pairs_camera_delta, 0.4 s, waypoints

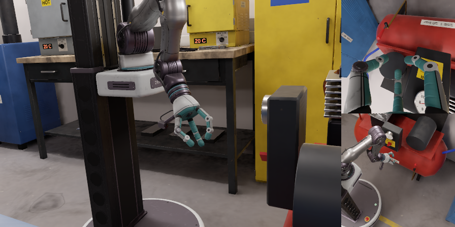R 76 69 812, 37 85 -39, 87 -16 47, 34, tips 0 -28 121, 18 11 121, -18 11 121. Camera 998, -7 -97 -25

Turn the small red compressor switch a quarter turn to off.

position x=+73 y=+22 z=+35 rotation rx=-3.3 ry=+11.3 rz=-23.5 grip=+16 thumb thumb_x=+0 thumb_y=-3 thumb_z=+2 index index_x=+9 index_y=+6 index_z=+3 middle middle_x=-9 middle_y=+5 middle_z=+3
